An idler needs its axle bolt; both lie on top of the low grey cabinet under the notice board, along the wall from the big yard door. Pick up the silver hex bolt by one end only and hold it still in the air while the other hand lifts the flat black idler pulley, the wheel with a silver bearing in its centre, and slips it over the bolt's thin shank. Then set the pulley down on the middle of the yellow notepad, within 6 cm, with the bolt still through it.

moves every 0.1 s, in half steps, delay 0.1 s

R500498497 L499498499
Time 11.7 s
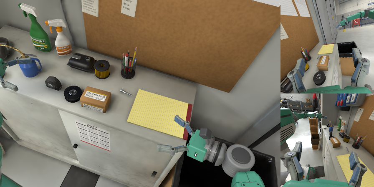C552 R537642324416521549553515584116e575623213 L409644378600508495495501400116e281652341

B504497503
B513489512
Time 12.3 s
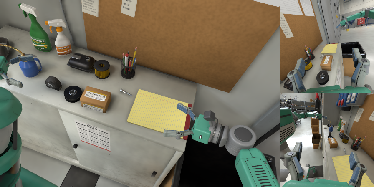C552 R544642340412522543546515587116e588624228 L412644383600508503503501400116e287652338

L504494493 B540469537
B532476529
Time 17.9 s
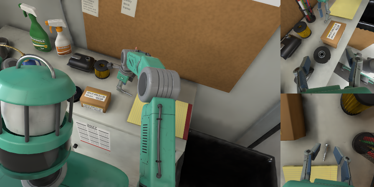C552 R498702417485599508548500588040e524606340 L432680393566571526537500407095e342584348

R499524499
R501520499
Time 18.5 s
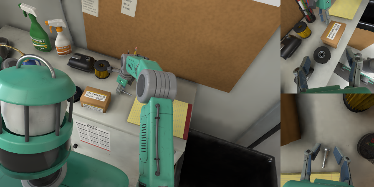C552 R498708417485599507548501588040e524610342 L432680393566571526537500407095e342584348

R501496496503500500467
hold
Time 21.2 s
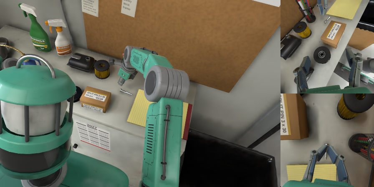C552 R498694417479597511547501588017e529602338 L432680393566571526537500407095e342584348

R501520499498490496500
R503526500498488493500
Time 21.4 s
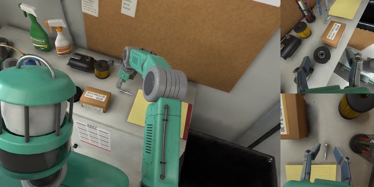C552 R497696417480597509545501589040e528603338 L432680393566571526537500407095e342584348

R503530500498488493500
R500532500498490493500
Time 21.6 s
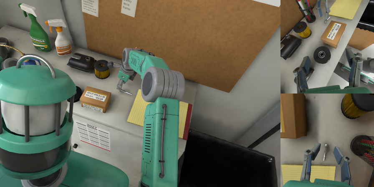C552 R498699417482598508541500591040e527605339 L432680393566571526537500407095e342584348

R499530499
R500528497
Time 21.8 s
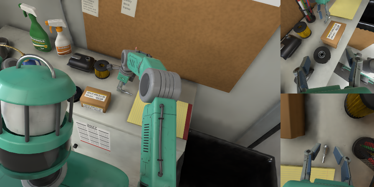C552 R497703418484598506538500593040e526608341 L432680393566571526537500407095e342584348

R500524497
R501520496
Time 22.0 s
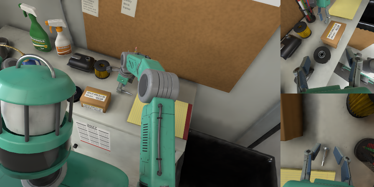C552 R497706418484599506538500593040e525610342 L432680393566571526537500407095e342584348

hold
R501500496
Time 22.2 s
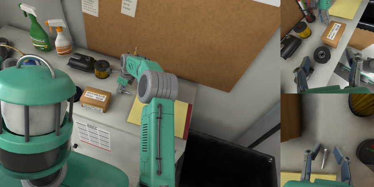C552 R497709418484599506538500593040e525611343 L432680393566571526537500407095e342584348

hold
R500496497500498500467
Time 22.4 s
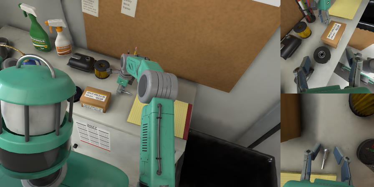C552 R497709418484599506538500593040e525611343 L432680393566571526537500407095e342584348

R501496499
hold
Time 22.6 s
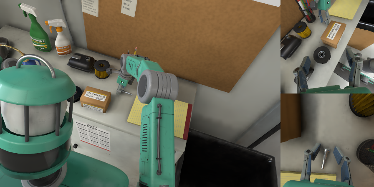C552 R497709418484599506537500593040e525612343 L432680393566571526537500407095e342584348

hold
hold
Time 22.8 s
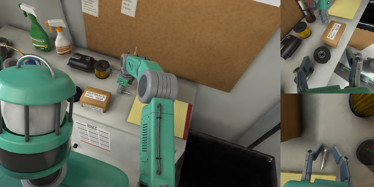C552 R497709418484599506537500593021e525612343 L432680393566571526537500407095e342584348

hold
R501492496501502501500
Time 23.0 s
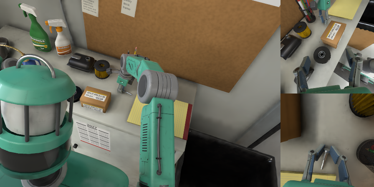C552 R497709418484599506537500593016e525612343 L432680393566571526537500407095e342584348

R501480496
R503460497502500504500
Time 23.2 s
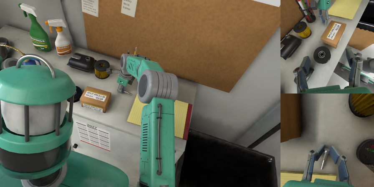C552 R497708418484598507538500593016e525611343 L432680393566571526537500407095e342584348

R503438497503498508500
R503420494505500513500
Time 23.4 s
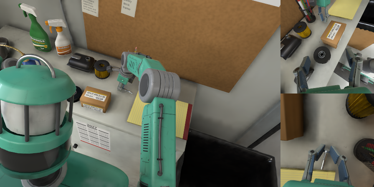C552 R497703418482598507537500593016e526609342 L432680393566571526537500407095e342584348

R502408491506500517500e541462476
R502406486508498521500e554460471
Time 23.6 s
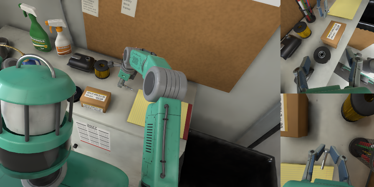C552 R497694417477597510538500593016e529604339 L432680393566571526537500407095e342584348

R500410476510498528500e565462465
R499422469511500532500e576468461
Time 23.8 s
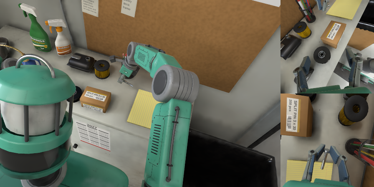C552 R497682415466593514537500593016e539596333 L432680393566571526537500407095e342584348

R497440462511500535500
R495450461513498536500
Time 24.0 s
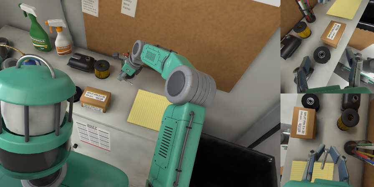C552 R497676412455587518537500593016e548593328 L432680393566571526537500407095e342584348

R495456461513498536500
R497456462511498535500 L503500500
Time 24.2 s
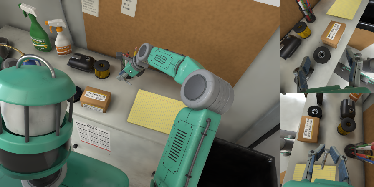C552 R496672409446582521536500593016e553593326 L432680393566571526537500407095e342584348

R496456463511498535500 L503506503
R496460463513500536500 L505518510
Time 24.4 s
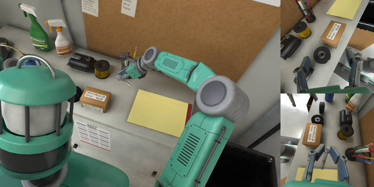C552 R496668405436573524536501593016e562594322 L433681393566571526537500407095e342584349

R496462466513500536500 L507532520
R497462468513498536500 L508544524
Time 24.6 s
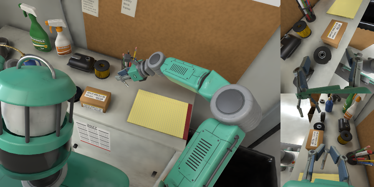C552 R495664401427563528536501593016e571597318 L433683395566571526537500407095e342586351

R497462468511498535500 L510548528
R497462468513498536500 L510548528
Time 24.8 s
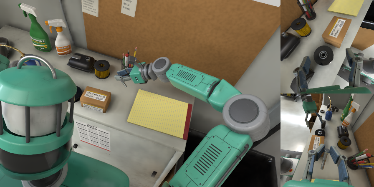C552 R494659397418549530535501594016e584605313 L434690399566571526537500407095e343593359

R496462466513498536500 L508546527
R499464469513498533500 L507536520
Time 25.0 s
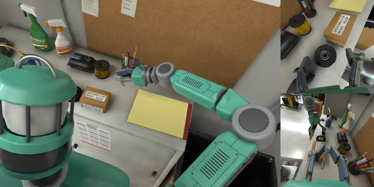C552 R494656395414539532535501594016e587609312 L435694401566571526537500407095e343595362

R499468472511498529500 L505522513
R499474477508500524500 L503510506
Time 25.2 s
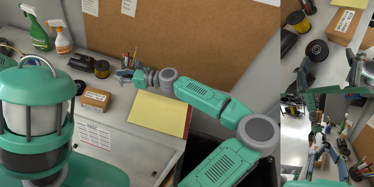C552 R494653392410527533534501594016e594617310 L435698404566571526537500407095e344599366

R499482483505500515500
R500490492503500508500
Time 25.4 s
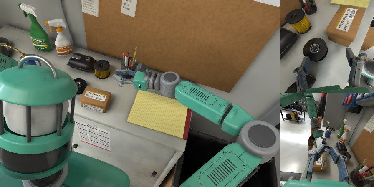C552 R494650390408519533534502594016e597623308 L436699404566571526537500407095e344601367

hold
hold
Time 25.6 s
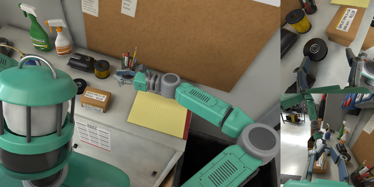C552 R494650390407517534534501594016e599626308 L436699404566571526537500407095e344601367

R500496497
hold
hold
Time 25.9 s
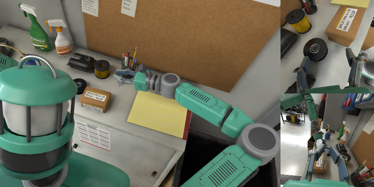C552 R494650390407517534534502594016e599626308 L436699404566571526537500407095e344601367

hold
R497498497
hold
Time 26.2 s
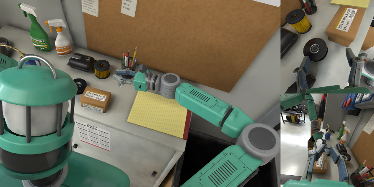C552 R493650390407517534534502594016e598626308 L436699404566571526537500407095e344601367

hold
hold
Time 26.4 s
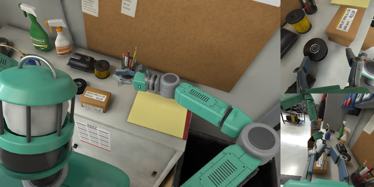C552 R493650390407517533534502594016e598626308 L436699404566571526537500407095e344601367

L502498504501496501500
L505498513501492499500
L510496525501486499500
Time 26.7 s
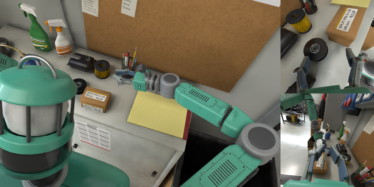C552 R493650390407517533534502594016e598626308 L436699405565571528539500408095e345601368

L511496535501480499500
L513498539501478499500
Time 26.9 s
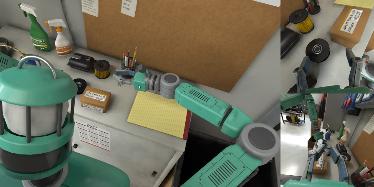C552 R493650390407517534534502594016e598626308 L437699408564570531543500410095e346601368

L514496538501480499500
L510496528501484499500
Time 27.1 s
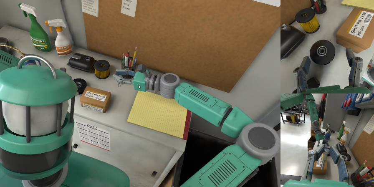C552 R493650390407517534534502594016e598626308 L438699413561570537551500414095e350601371

L505496515501490499500
L503496506
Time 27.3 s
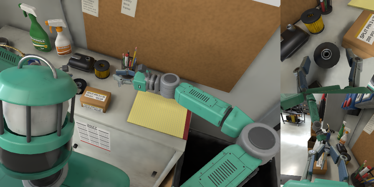C552 R493650390407517534534502594016e598626308 L439699416560570540555500417095e351601371

L501496501
hold
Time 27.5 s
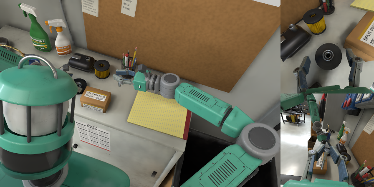C552 R493650390407517533534502594016e598626308 L440699417560569541557500418095e352601372

L500498497500498500500
L500498497
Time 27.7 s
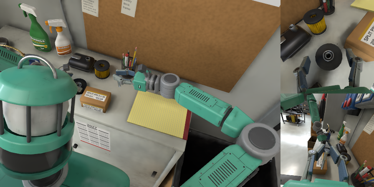C552 R493650390407517533534502594016e598626308 L440699417560569541557500418095e352601372

hold
hold
